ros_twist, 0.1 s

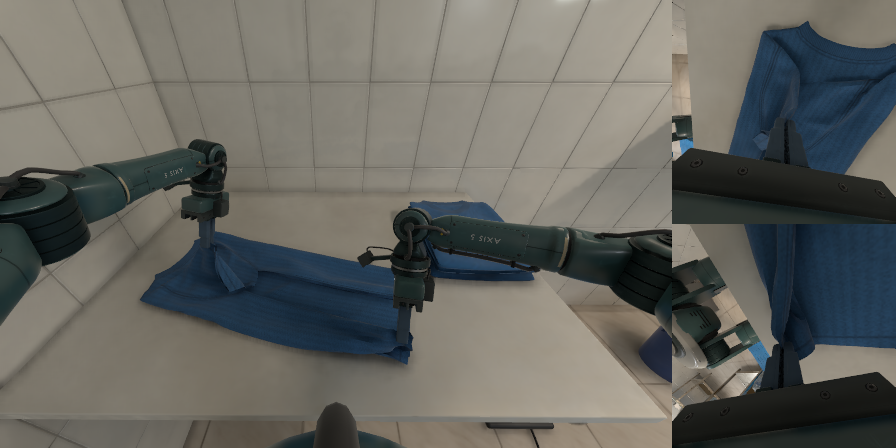R 362 -125 866, -49 6 -87, 84 -24 -48, 3. L 570 319 918, -28 18 -94, 94 -12 -31, 3. Base. Head 0 36. Camera 117 0 1302, 81 0 -59, 0 -100 0

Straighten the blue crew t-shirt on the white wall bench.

right_twist: {linear: {x: 0.000, y: 0.001, z: -0.009}, angular: {x: 0.00, y: 0.03, z: 0.00}}
right_gripper: {position: 0.002}
left_twist: {linear: {x: 0.010, y: -0.003, z: -0.016}, angular: {x: 0.00, y: 0.00, z: 0.00}}
left_gripper: {position: 0.004}
cmd_vel: {linear: {x: 0.000, y: 0.000}, angular: {z: 0.00}}
head: {pan: 0.00, tilt: 0.00}
